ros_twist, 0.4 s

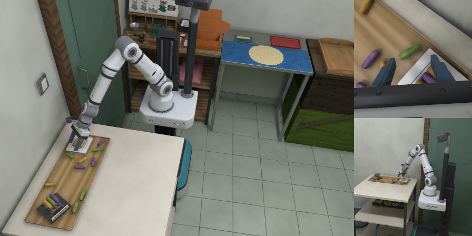R 515 -390 900, 46 -38 -81, -69 -72 -6, 64. Base. Camera 1472 269 2180, -70 -8 -71, -16 99 5

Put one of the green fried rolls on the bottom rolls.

twist: {linear: {x: 0.036, y: -0.018, z: -0.019}, angular: {x: -0.18, y: -0.23, z: 0.62}}
gripper: {position: 0.064}
cmd_vel: {linear: {x: 0.000, y: 0.000}, angular: {z: 0.000}}
